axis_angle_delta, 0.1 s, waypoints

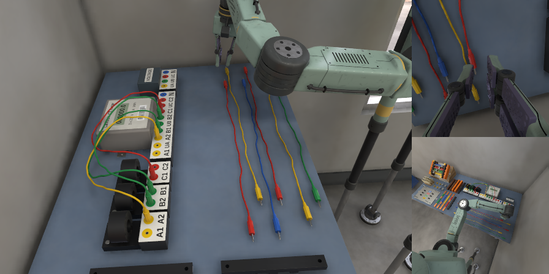R 523 -460 114, 12 -6 -99, 82 -55 13, 18. Base. Camera 924 365 617, -26 -69 -68, -91 41 -6

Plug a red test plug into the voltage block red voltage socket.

position: -1.3 -0.2 -3.6; rotation: -0.02 0.60 0.80 10.9; gripper: 1.7
base: 0.0 0.0 0.0
